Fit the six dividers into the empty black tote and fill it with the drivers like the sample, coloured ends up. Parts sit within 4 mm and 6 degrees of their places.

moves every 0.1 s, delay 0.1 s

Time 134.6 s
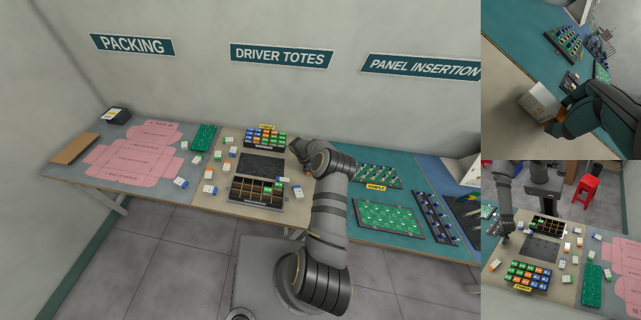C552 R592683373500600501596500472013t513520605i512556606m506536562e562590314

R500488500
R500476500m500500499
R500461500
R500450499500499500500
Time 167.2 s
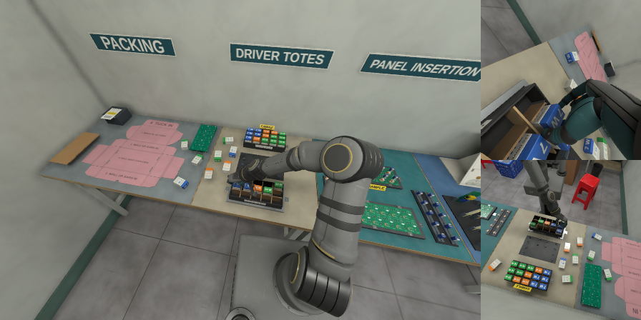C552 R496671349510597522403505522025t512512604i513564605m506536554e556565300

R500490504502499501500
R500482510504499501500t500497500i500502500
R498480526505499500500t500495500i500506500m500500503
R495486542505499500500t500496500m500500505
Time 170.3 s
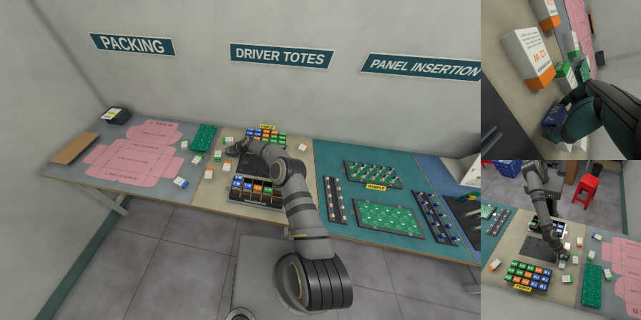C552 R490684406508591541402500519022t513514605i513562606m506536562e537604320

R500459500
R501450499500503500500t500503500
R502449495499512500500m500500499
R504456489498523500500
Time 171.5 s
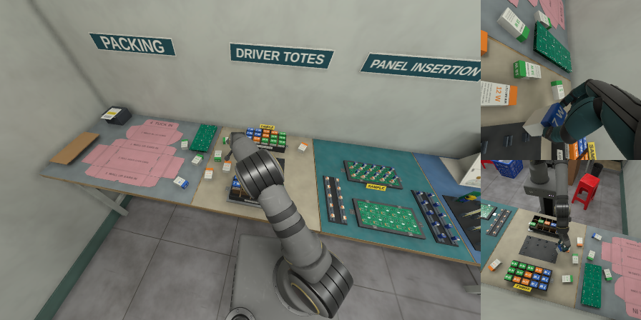C552 R496660393529594516450501587022t513514605i512562605m506536559e509575297

R509492479500543503500
R510493478500543504500
R511494478501543503500
R512495477501543503500
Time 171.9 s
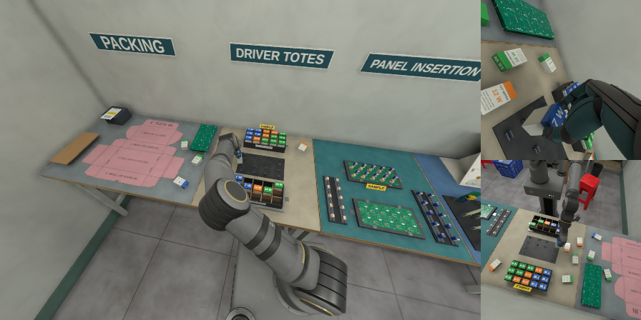C552 R499657385528596500500500600022t513514605i512562605m506536559e492585285

R512496477501542503500
R512496477501542504500
R512496477502542504500
R512496478502543503500
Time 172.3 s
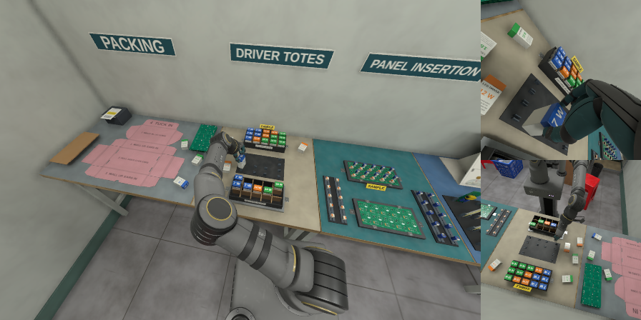C552 R503656377520597489549500587022t513514605i512562605m506536559e486593281

R512496477503543502500e498516504
R513495477503543502500
R513495477504542502500
R513495477504542502500
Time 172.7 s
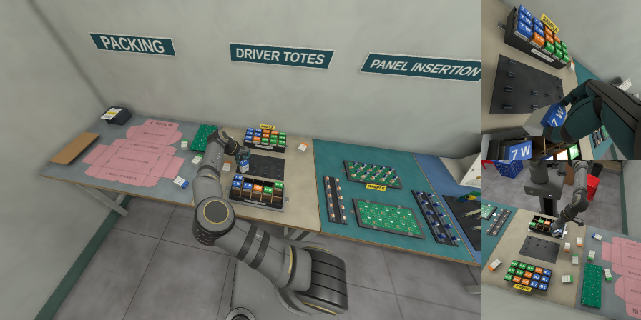C552 R506654368509598485586500551022t513514605i512562605m506536559e485598282

R512495477504542501500
R511495477503540500500
R509496481503533500500
R507497486502525500500
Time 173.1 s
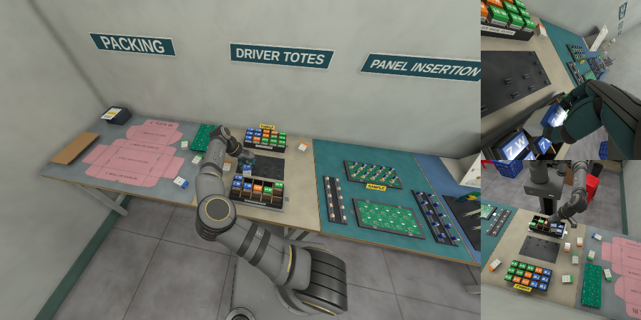C552 R510653360500599488600500502022t513514605i512562605m506536559e486599284

R505498492501514500500e501503503
hold
hold
hold
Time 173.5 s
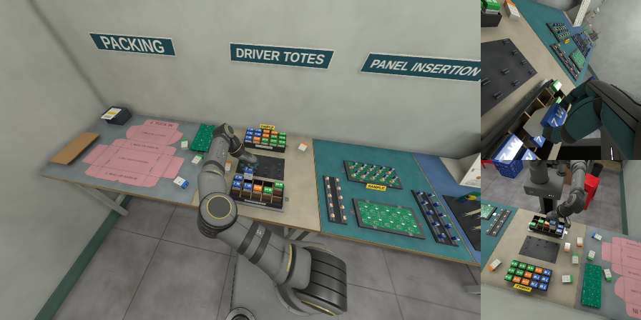C552 R511652356498599490598500480022t513514605i512562605m506536559e487599286

R503506501500500504500t500505500i501496500
R505514501500500507500t500509499i501492499m500501498
R505523500m500500497
R503529500t500509498i501491498
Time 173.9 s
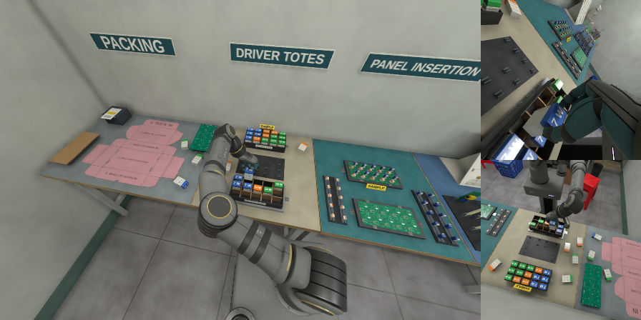C552 R512654357494599490598503479021t513515605i513562605m506536559e487599286

R501532500m500500497
R500532500
R500528500m500500498
R500524500t500507499i501494499m500500499
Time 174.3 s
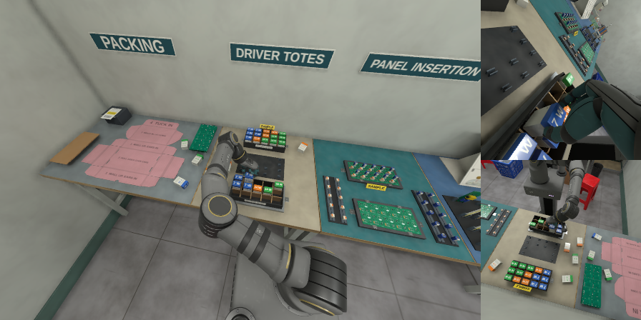C552 R512664357492599490598506480021t512515604i513561605m506537555e487603287

R500515501t500502500i500498500m500500501
R501507500t500499500i500501500
Rt500499500i500501500
Rt500498500i500502500
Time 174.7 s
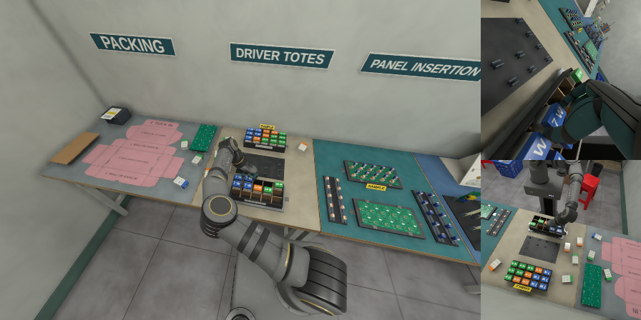C552 R512671357492599490598506480022t512514604i513562605m506537555e487605288

hold
hold
hold
R500488500501497500500e497498495
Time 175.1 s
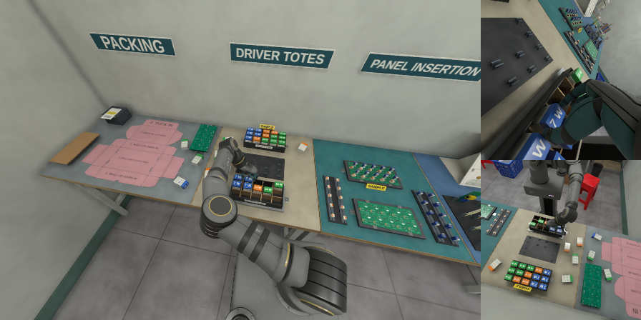C552 R512671357492599490598506480025t512513604i513564605m506537555e487605287

R498476500502495500500t500497500i500502500
R491463500504490500500t500495500i500506500m500500503
R483459499506487499500t501496500m500500505
R468463499508482499500m500500505
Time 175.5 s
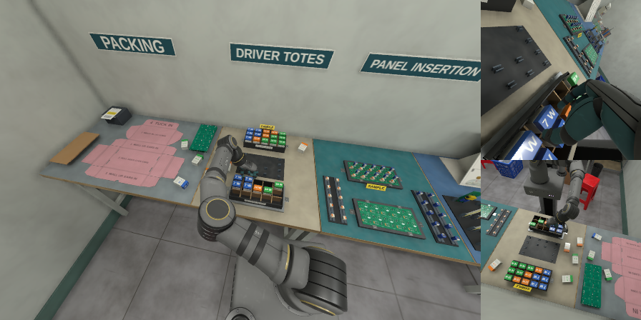C552 R511665357493599491599506485028t512511604i513566605m506537556e486603284

R456471498509479499500m500500504
R444483499510478499500e490498467
R439492498510478500500e491504469
R436498499510478501500e492509475
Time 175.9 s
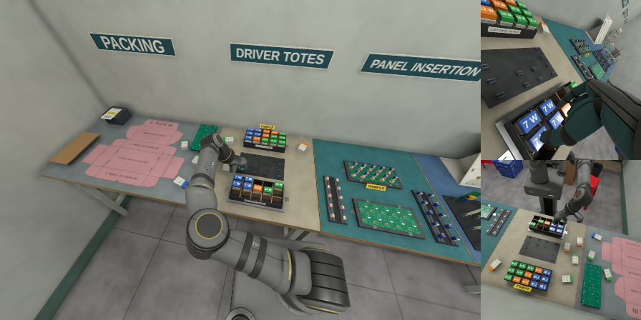C552 R497654357495600500599505509032t513508604i513570605m506536562e482598273

R436499499510477502500
R436500499509477502500
R436500498509477503500
R436500498509478504500
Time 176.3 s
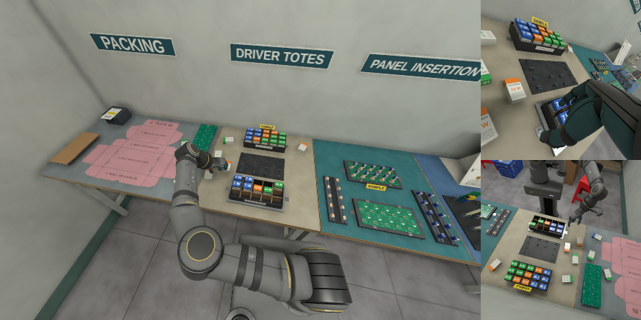C552 R474653357492599511593503536032t513508604i513570605m506537562e480601265

R436501499509478505500
R437503499509477506500e498510493
R440508500509477506500e498512496
R449519500508477507500e498517493
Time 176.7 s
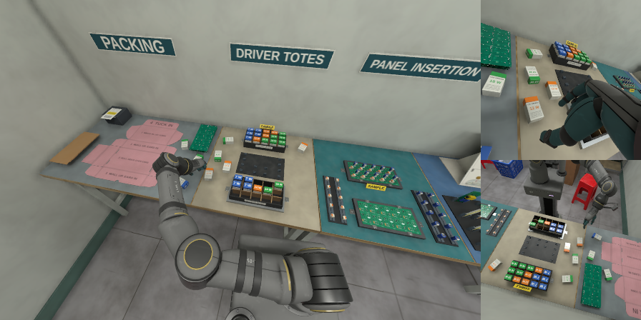C552 R451654356484597518580502560032t513508604i513570605m506537562e479603262

R458530500508478507500e498516493
R472540500507480507500e498517491
R482544501505483507500e499516492
R492542501504486506500e500515493
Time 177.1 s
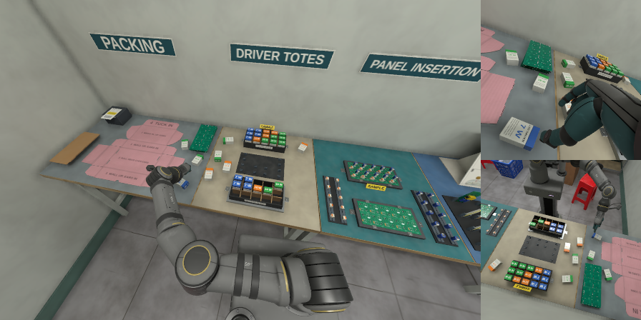C552 R434663356471593521560500580032t513508604i513570605m506537562e479609260

R498536501503489504500e500513496
R501523500
R502511501
R501503501500500501500
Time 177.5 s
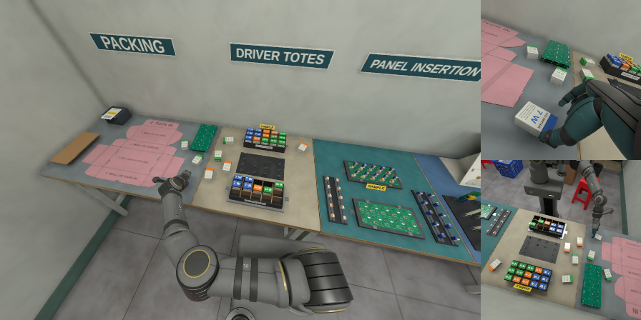C552 R432675356464591520548500588032t513508604i513570605m506537562e478613258

hold
hold
R501507501
R501515501t500503500i500497500
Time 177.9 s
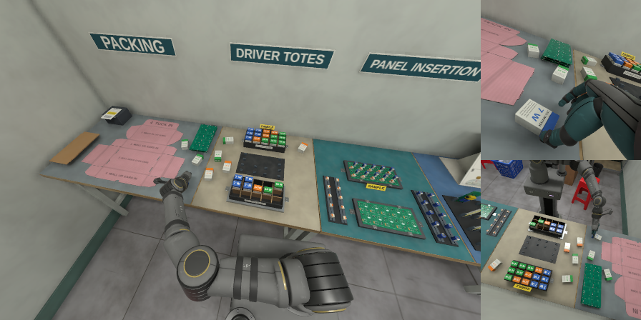C552 R432676356463591520548500588032t513508604i513570605m506537562e478614258

R501522501
R501521500500499500500t500503500m500500499
R501514500t500504500i500496500m500500501
Rt500505500i500495500
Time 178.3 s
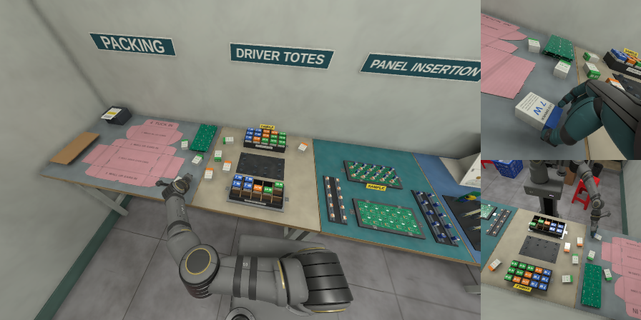C552 R432683357463591520548500588028t513511604i513567605m506537562e479617260

R501501501i500495500
Rt500504500i500495500
Rt499500500i500499500
R501498500t499502500i500498500m500500499
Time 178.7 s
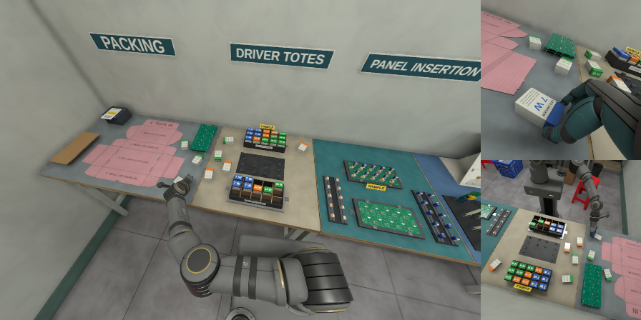C552 R432684357463591520547500588022t513514605i513562605m506536563e479618260

R501489500t500503500i500497500m500500498
R501478500
R501464500t500504499i500496499m500500498
R502455500500499500500m500500498
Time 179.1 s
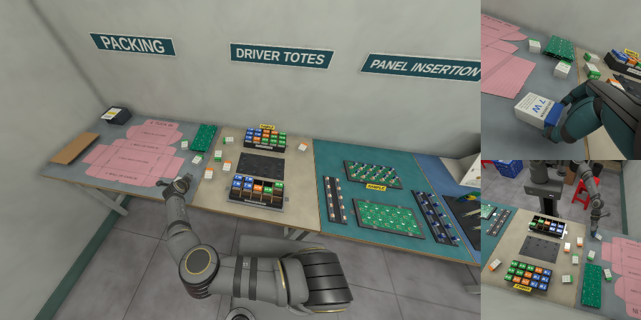C552 R432680357463591520548500588022t513514605i512562606m506537561e479616259

R507450500499492499500e501462491
R515452499499484498500t501503500
R528464497498474496500
R539478494498468495500
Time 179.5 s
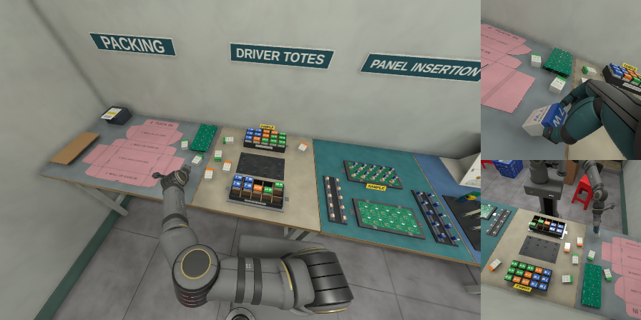C552 R435664356462591515537500593022t513514604i512562605m506537559e479603257

R544489492498466493500
R543493491499466493500
R538493491500468494500
R533491492501470495500
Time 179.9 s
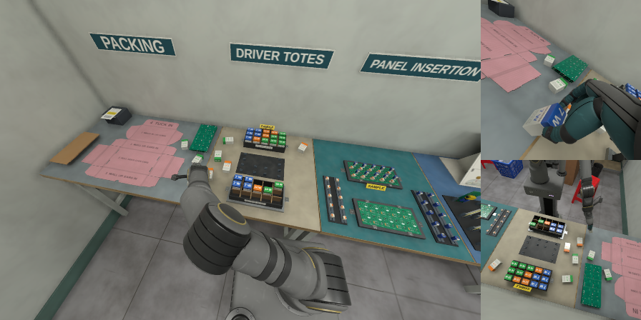C552 R449660353466594498498501600022t513514605i512562605m506537559e492573268

R530489494501472496500
R530490494501472496500
R534492494501471496500
R538492493502468496500
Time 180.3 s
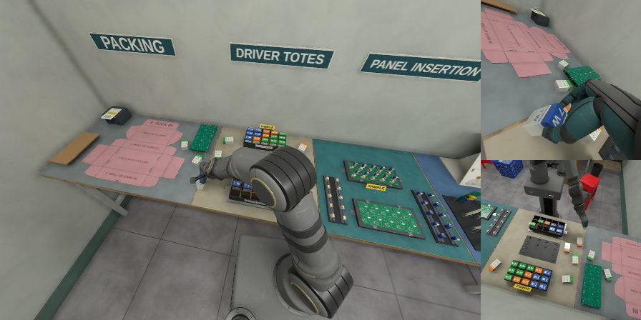C552 R460657349474596490465500594022t513514605i512562605m506537559e518559286

R542492492503465496500
R545492491503463496500
R546492489504461496500
R547493489504461496500
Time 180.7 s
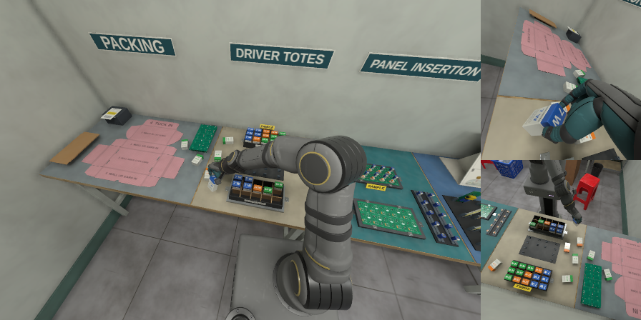C552 R475655346485598486430500572022t513514605i512562605m506537559e540558293

R546493489504462496500e530500497
R544494490504465497500e522500496
R536495491503471498500
R526496494502479499500
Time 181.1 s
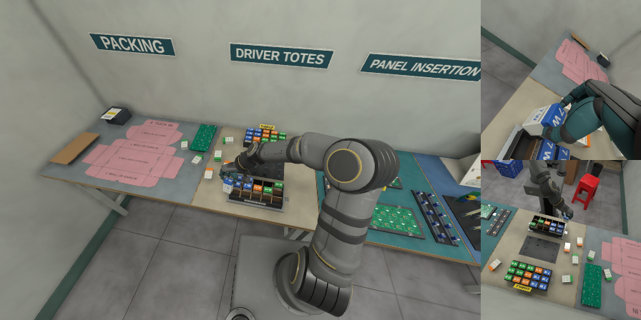C552 R490652342496599488406500535022t513514605i512562605m506537559e552557292

R515498497500488500500t499504500i501497500
hold
R503500500499499500500
R501500500
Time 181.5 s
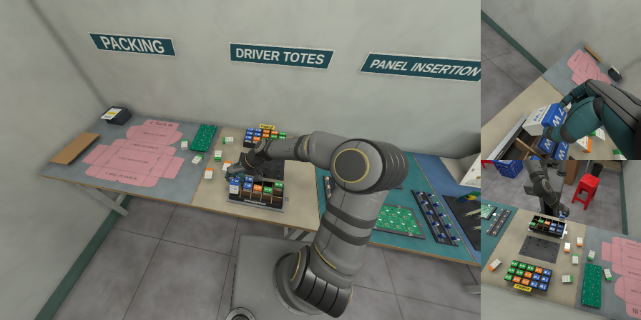C552 R495652341498599489402500520022t512515605i513562605m506537559e555557291

hold
R500500499502500500500t501506499i501495499
R500500498508501499500t501509498i501491498m500500498
R501502497515502497500m500500497
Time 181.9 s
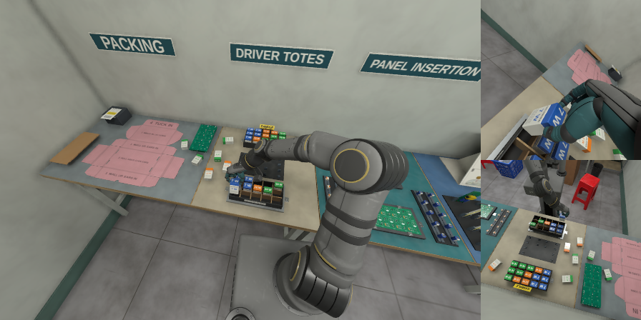C552 R495652341498599490402500521021t512515605i513562605m506537559e555557291

R501506495521503496500
R501512494523503495500t501509499m500500497
R501521496517502496500
R501529498
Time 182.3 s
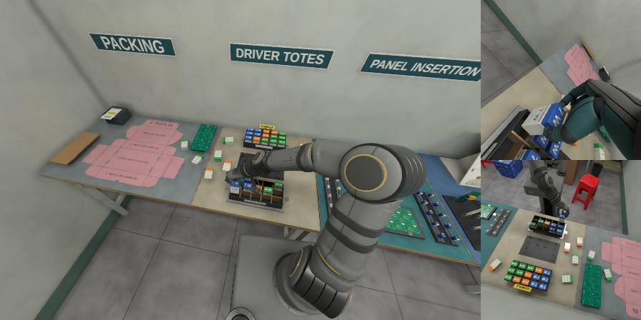C552 R495655340503599514403500524021t513515604i513561605m506537556e556555286

R501533501m500501498
R500533501
R500530501
R499525500t501507499i500494499
